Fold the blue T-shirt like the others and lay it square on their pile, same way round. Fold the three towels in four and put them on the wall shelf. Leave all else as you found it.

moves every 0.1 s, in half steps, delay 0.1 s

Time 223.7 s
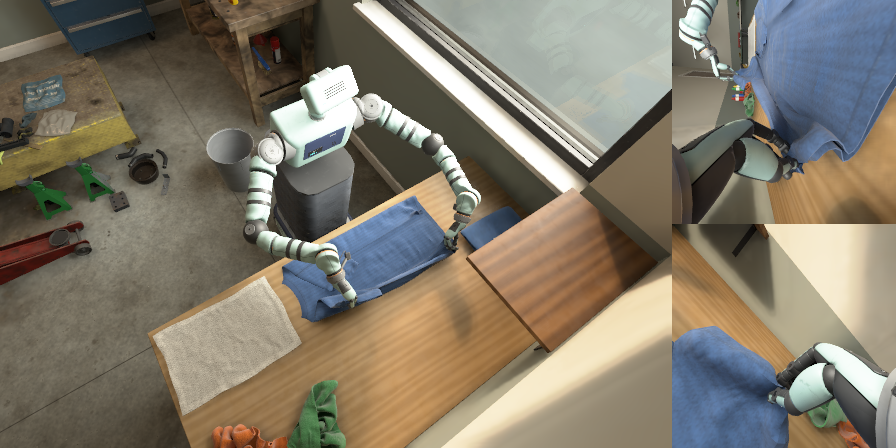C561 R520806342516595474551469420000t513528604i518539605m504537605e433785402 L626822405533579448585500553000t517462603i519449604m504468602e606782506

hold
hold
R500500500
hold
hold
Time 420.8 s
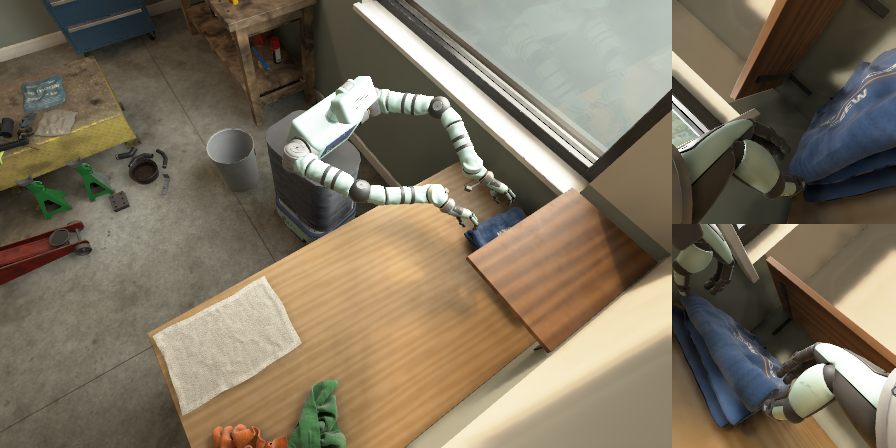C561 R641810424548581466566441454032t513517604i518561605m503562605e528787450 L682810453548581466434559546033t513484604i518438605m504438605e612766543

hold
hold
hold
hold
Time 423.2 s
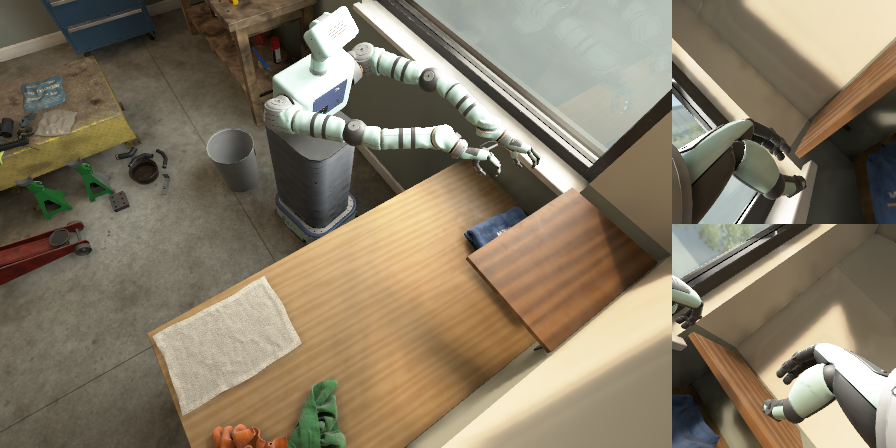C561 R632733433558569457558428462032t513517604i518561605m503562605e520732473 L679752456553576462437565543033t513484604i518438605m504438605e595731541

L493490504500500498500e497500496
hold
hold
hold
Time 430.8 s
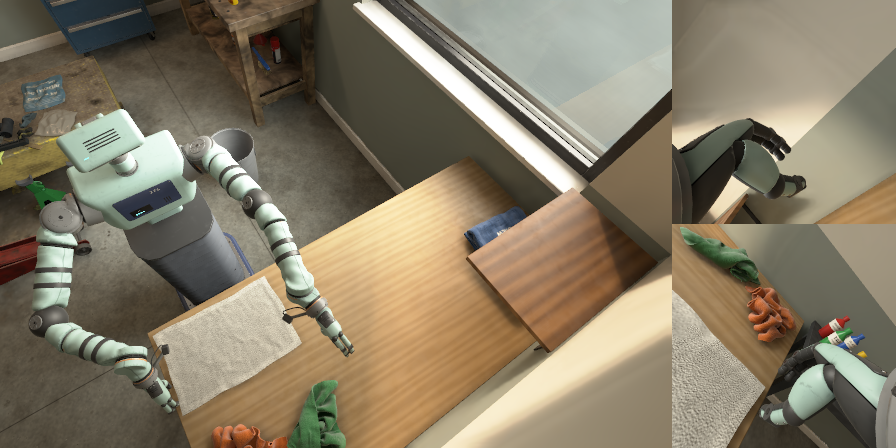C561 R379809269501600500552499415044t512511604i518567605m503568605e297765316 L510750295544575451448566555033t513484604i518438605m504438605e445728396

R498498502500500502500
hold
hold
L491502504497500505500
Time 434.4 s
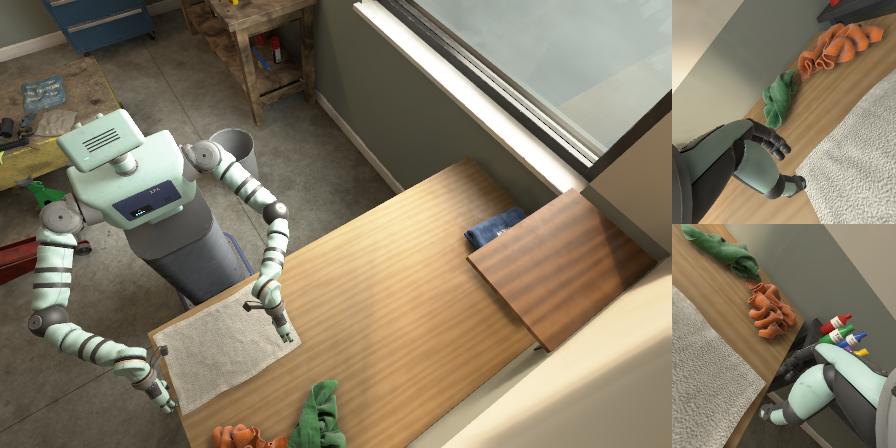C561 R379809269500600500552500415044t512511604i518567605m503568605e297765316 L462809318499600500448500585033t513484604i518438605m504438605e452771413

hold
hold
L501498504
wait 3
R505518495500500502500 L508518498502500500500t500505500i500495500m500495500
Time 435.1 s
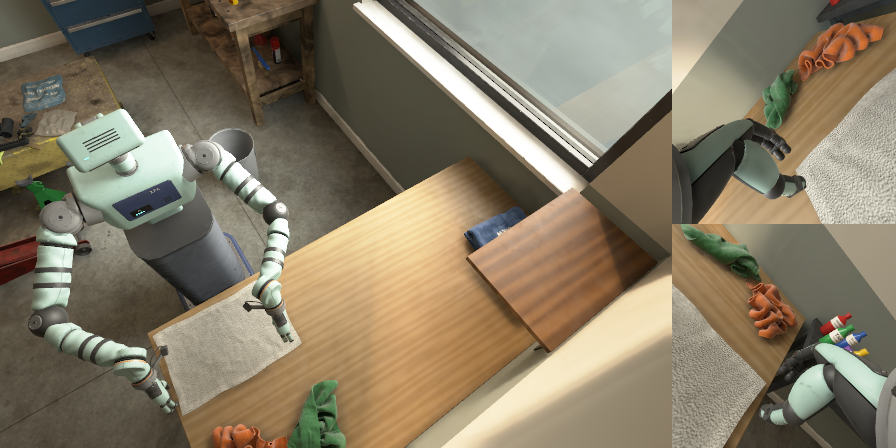C561 R379809269500600500552500415044t512511604i518567605m503568605e297765316 L462809318500600500448500585033t513484604i518438605m504438605e452771413

R512538489502500502500 L515538493502500502500m500494500
R518546486504500501500 L516546490503500504500t500505500
R517546484504500501500 L516546490502500502500
R516544487502500502500 L517544492504500501500
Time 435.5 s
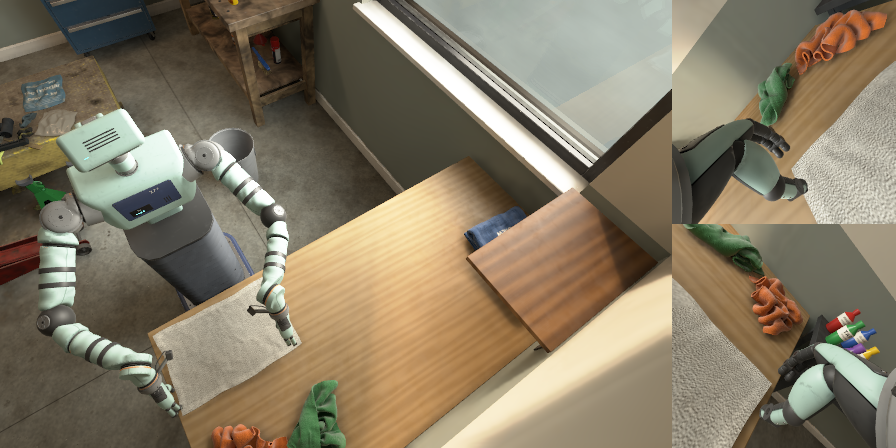C561 R381817267499600503552503415044t512511604i518567605m503568605e302768317 L465816316498600502448497585042t513488604i518434605m503433605e450773410

R512542489503500504500 L513542493
R507532494 L507532496
R502522500 L502522502500500500500
R498518502 L498516502
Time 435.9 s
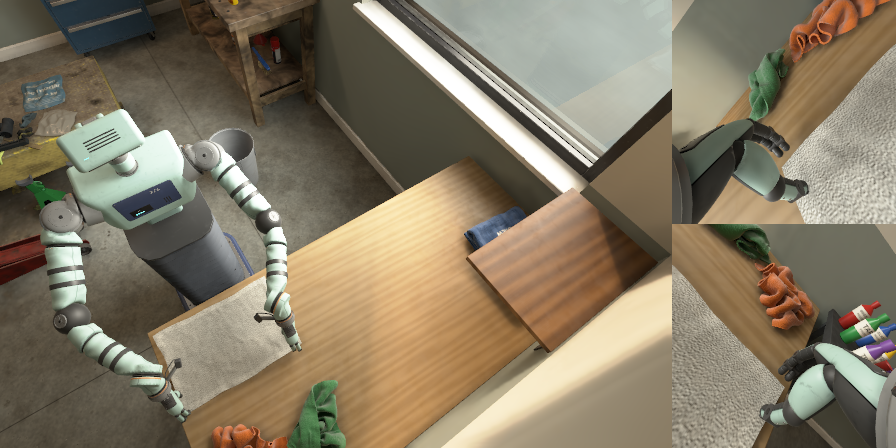C561 R384826264497600505552506415044t512511604i518567605m503568605e310771320 L468826314497600504448495585044t513489604i518433605m503432605e446774406

R496516503 L498514502
R498508502 L498508502
R498500502
hold
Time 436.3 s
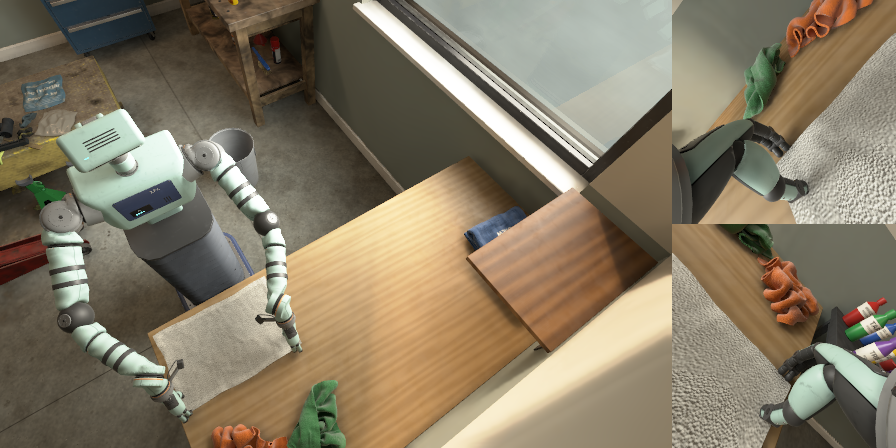C561 R384830264497600505552506415044t512511604i518567605m503568605e311772321 L468830314497600505448495585044t513489604i518433605m503432605e444775405

hold
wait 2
R503496504
hold
hold
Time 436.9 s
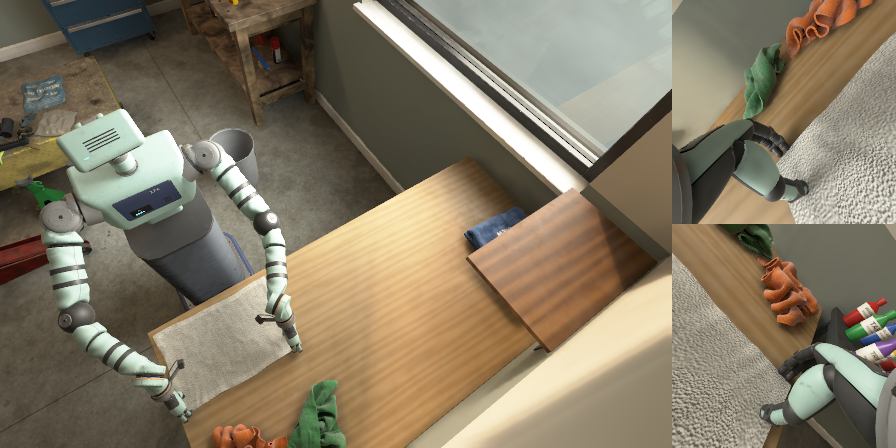C561 R385830264497600505552506415044t512511604i518567605m503568605e311772321 L468830314497600505448495585044t513489604i518433605m503432605e444775405

R500498502
R501502504498500498500m500500501 L499502504
R503504504 L499506504498500498500
hold
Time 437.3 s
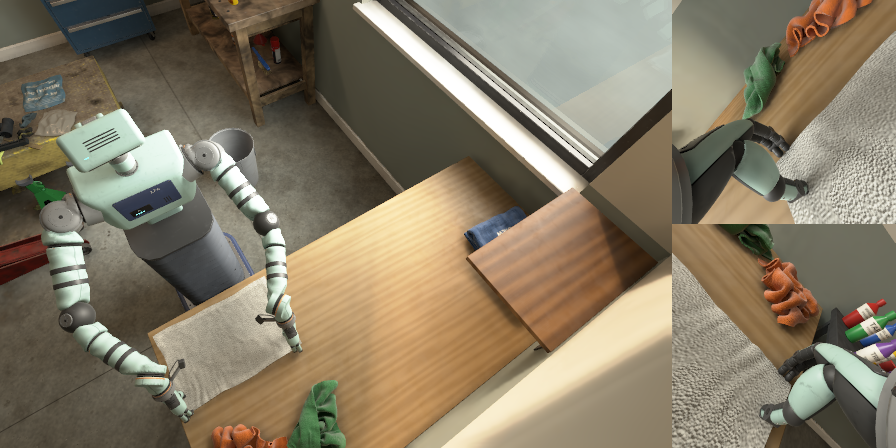C561 R385830264498600504552504415043t512511604i518567605m503567605e311772321 L468830314497600504448495585043t513489604i518433605m503432605e444775405

Li500499501
Ri500501500
Rm500502500 Lm500500501
Rt500503500i500498500m500498500 L498502502t500497500i500502500m500502501
Rt500505500i500495500m500495500 Lt500495500i500505500m500505500
Lt500495500m500505500
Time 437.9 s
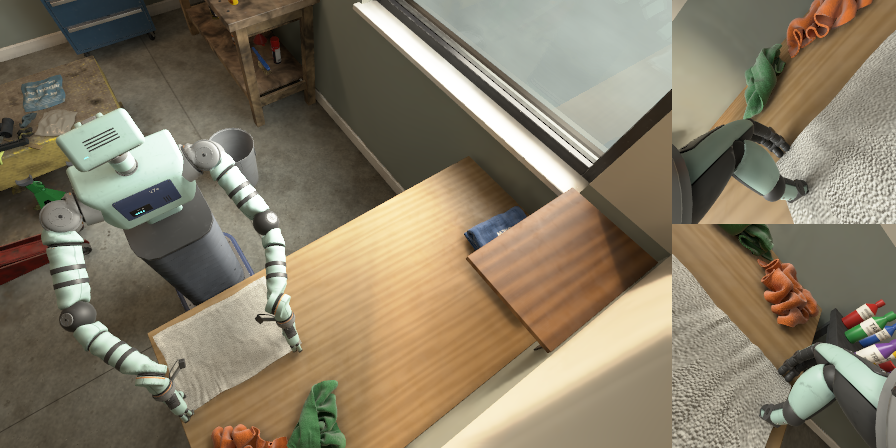C561 R385831264498600503552504415042t512512604i518567605m503566605e312773321 L468830314498600503448496585042t513488605i517434605m503433605e444775406

Rt500505500i500495500m500495500 Lt500495500i500505500m500505500
Rt500504500i500495500m500496500 Lt500495500i500506500m500505500
Rt500504500i500495500m500496500 Lm500505500
Rt500504500i500495500m500496500 Lt500495500i500506500m500505500
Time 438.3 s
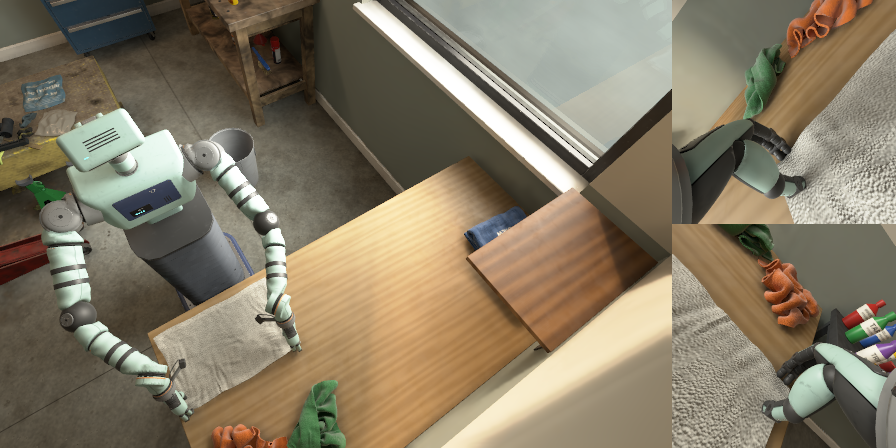C561 R386831264498600503552504415033t513516604i518561605m503561605e312773321 L468830314498600503448496585033t513484605i517438605m504438605e444775406

Rt500504500i500495500m500496501 Lt500495500i500506500m500505500
Rt500505500i500495500m500496501 Lt500495500i500506500m500505500
Rt500505500i500495500m500496501 Lt500495500i500506500m500505500
Rt500505500i500495500m500495500 Lt500494500i500506500m500505500
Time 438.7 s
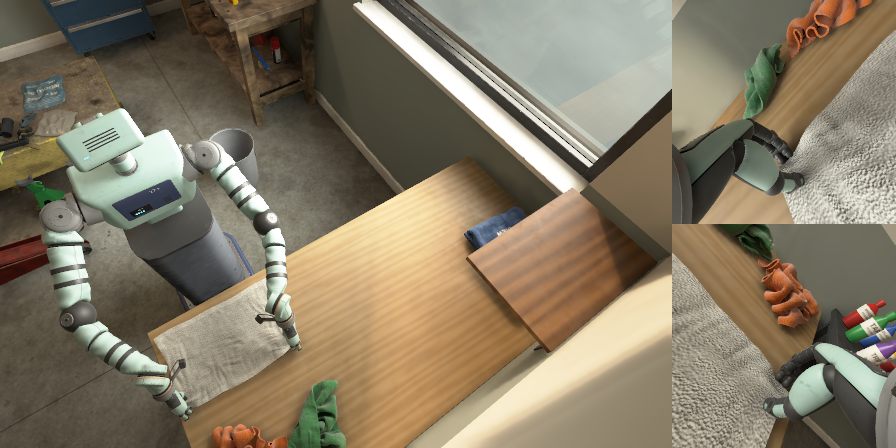C561 R386831264498600504552504415023t513520605i518555605m503555605e312773321 L468830314498600503448496585021t513479605i517446606m504445605e444775406

Rt500505500i500495500m500495500 Lt500494500i500506500m500505500
Rt500505500i500495500m500495500 Lt500494500i500506500m500505500
Rt500506500i500495500m500496500 Lt500493500i500506500m500505500
Rt500506500i500495500m500496501 Lt500492499i500507499m500506499
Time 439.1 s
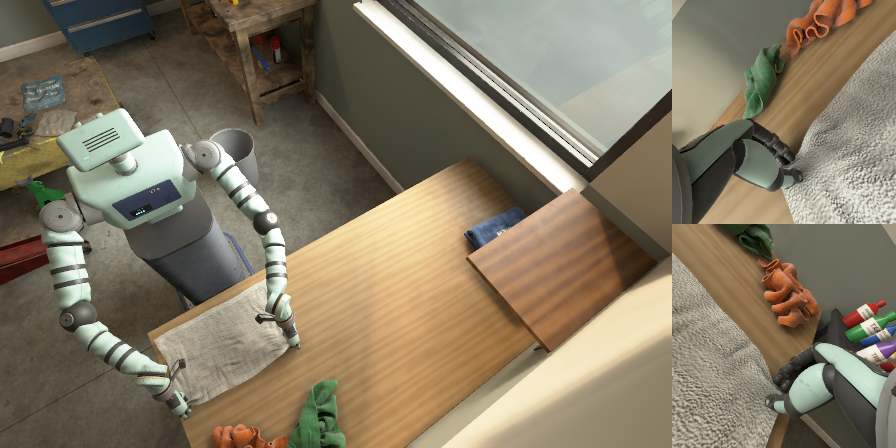C561 R385831264498600504552504415013t513524605i518549605m503549605e312773321 L468830314498600503448496585012t513476605i517452606m504450606e444775406

Rt500507500i500494500m500495501 Lt500496499i500508499m500506500
Rt500508499i500494499m500495500 Lm500506499
Rt500509499i500493499m500493499 Li500503499m500507499
Rt500504499i500493498m500498499 Lm500507499
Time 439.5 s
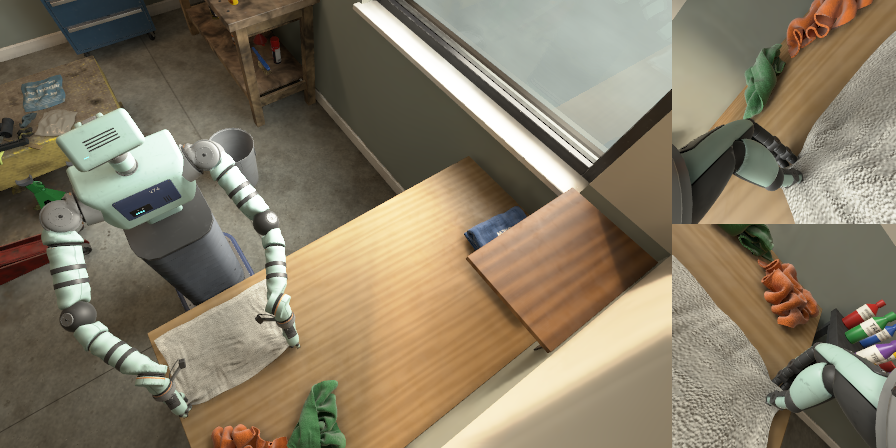C561 R386830264498600504552504415007t513526606i518545606m503546606e312772321 L468830314498600503448496585009t513477606i518455606m503454606e444775406

Lt501486497i499508498m500504498
Rt501515495i499493497m501494497 Lt503470488i498519491m501509494
Rt503532486i498484492m501488494 Lt506457476i497529484m501514490
Rt506544475i497475485m501483491 Lt506455472i497530481m501516490
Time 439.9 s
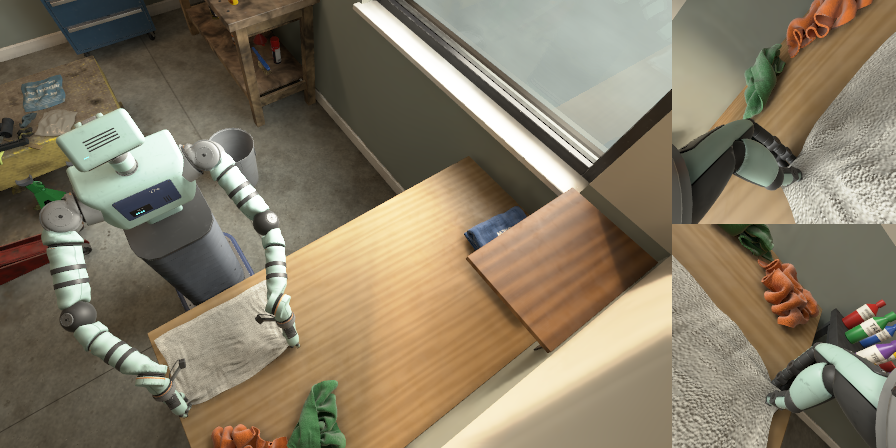C561 R386830264498600504552504415004t513527606i518542605m503545606e312772321 L468830314498600503448496585003t513473605i518457606m504457605e444775406

R498502502t507545471i497473482m501486491 Lm501513492
hold
Ri497472482m501487492
Li496531480m501513492
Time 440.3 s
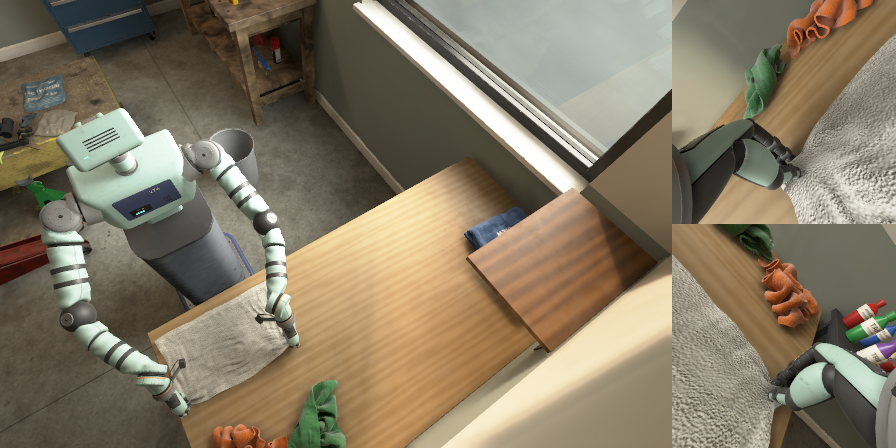C561 R385831264498600504552504415000t513531605i518542605m504540604e312773321 L468830314498600503448496585001t513472605i518457606m503459604e444775406

Lt506457472
hold
Lm501514492
hold
hold
Lt506456472
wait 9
R495490505495500497500e489496494 L495494507498500498500
R494480509493500495500 L492482512493500495500
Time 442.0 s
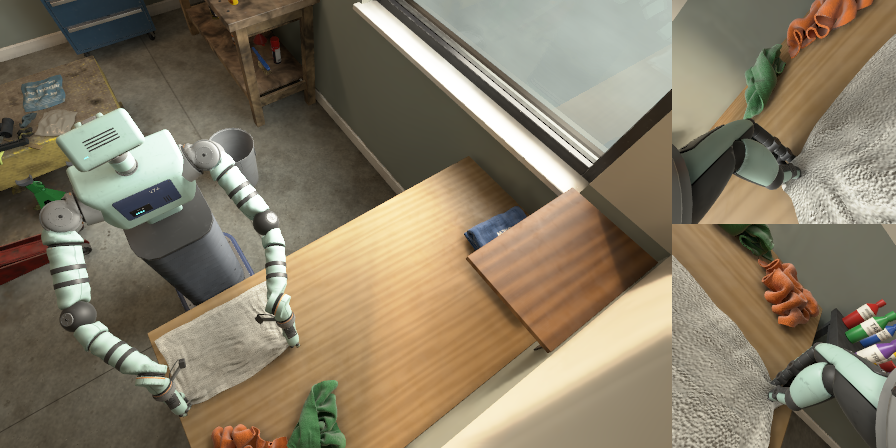C561 R385831264498600504552504415000t513531605i518542605m503540604e312773321 L468830314498600503448496585001t514472605i518457606m503459605e444775406

R493472514491500494500 L493474516491500494500
R491468516491500494500 L493470516491500494500
R491470514491500494500 L493470514491500494500
R492474512491500494500 L492474512491500494500
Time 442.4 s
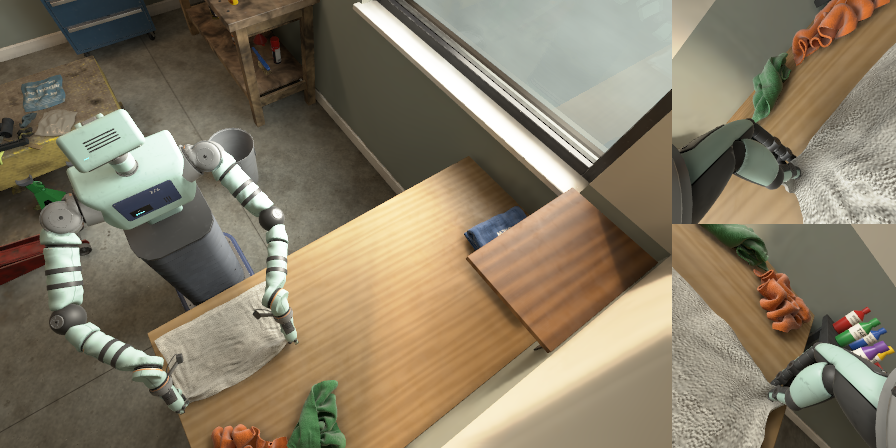C561 R385827265502600498552497415000t513531605i518542605m503540604e304772319 L467827316501600498448502585001t514471605i518457606m503459605e448777412

R493484507i496471481 L493484507
hold
hold
R500496502t506543471
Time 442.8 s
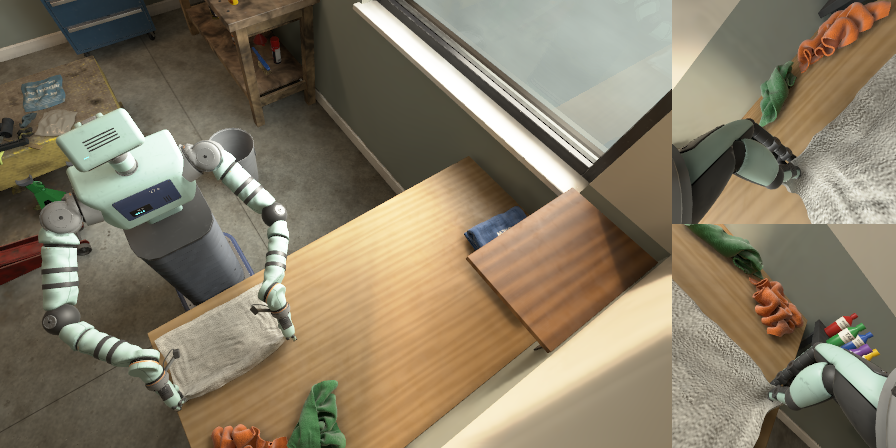C561 R383823267505600493552491415000t513531605i518542605m503540604e300772319 L466822318505600493448509585001t514471605i518457606m503459605e450778416

hold
hold
hold
R489484515493500495500 L491482516493500495500e512500518
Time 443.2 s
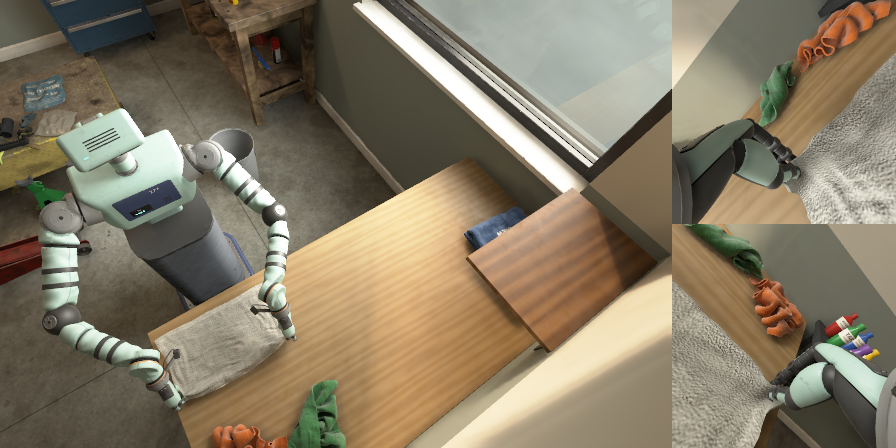C561 R384822267505600493552492415000t513531605i518542605m503540604e301772319 L466823318504600493448508585001t514471605i518457606m503459605e450778416

R481470528488500492500 L483468528488500492500
R477464535486500491500 L479462535486500493500
R477466537486500491500 L477464535486500493500
R475472538488500492500 L475472538486500491500
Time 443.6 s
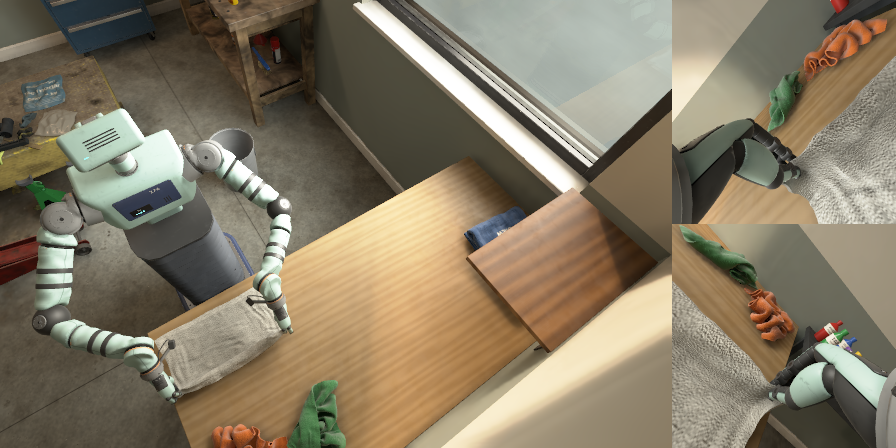C561 R380817272510598484551481416000t513531605i518542605m503540604e292773319 L463816323510598484449518584001t514471605i518457606m503459605e454779423

R474478540488500492500e458504507 L476478540488500492500
R472480543488500492500e459506509 L474480544488500492500m501515491
R471482545488500492500m501487492e459510510 L471482547486500493500
R469482547486500493500 L469482547486500493500
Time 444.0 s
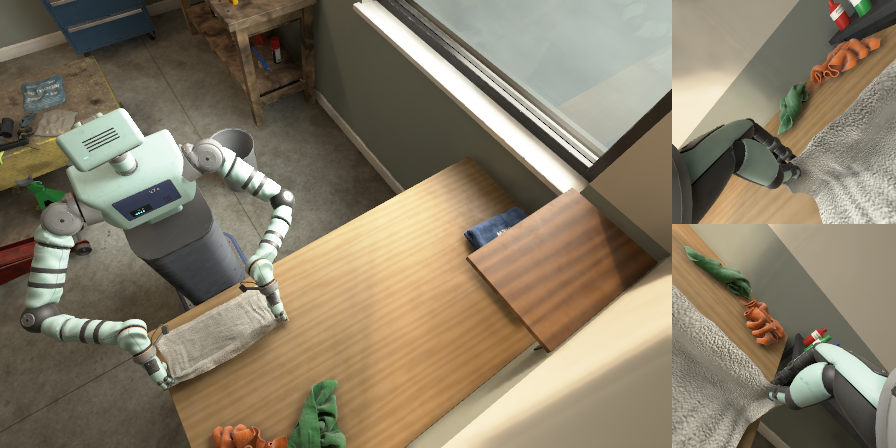C561 R375812281516595475550470419000t514531605i518542606m503540604e282774321 L457812332516595474450530581000t514471605i518456606m504459605e456783434

R469484547486500493500 L471484547488500490500
R471492545488500492500 L471492547488500492500
R471500547488500492500 L469500547488500492500e493518546
R469504547488500492500 L469504547488500492500m501515490e491518545
